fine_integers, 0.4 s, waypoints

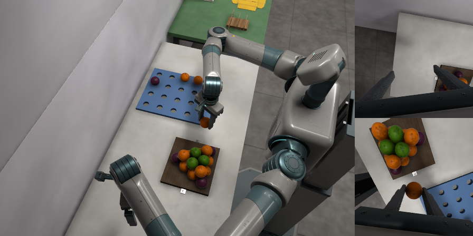R 412 -8 946, 1 -1 -100, 92 -39 1, 53. L 502 505 1073, 0 0 -100, 41 -91 0, 128. Camera 244 782 2079, 21 -54 -81, -92 -40 2
41232,-756,94642,26123,17229,-32,5284,50208,50453,107259,-30701,-6632,37,12800

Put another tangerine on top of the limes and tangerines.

37980,13020,96515,26256,17145,38,5174,50170,50478,107269,-30712,-6634,35,12800
